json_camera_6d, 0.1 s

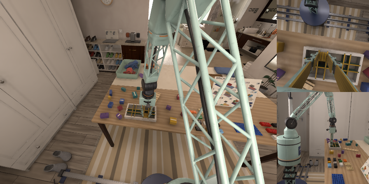R 70 199 848, 0 74 67, -99 -9 10, 39. Base. Camera 783, 0 -74 -67
{"arm": {"position": [0.070, 0.199, 0.848], "rotation": [-0.130, 0.666, -0.735, -0.992, -0.087, 0.096], "gripper": 0.039}, "base": [0.000, 0.000, 0.000]}

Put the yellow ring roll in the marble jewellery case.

{"arm": {"position": [0.070, 0.199, 0.848], "rotation": [-0.130, 0.666, -0.734, -0.992, -0.088, 0.096], "gripper": 0.065}, "base": [0.000, 0.000, 0.000]}
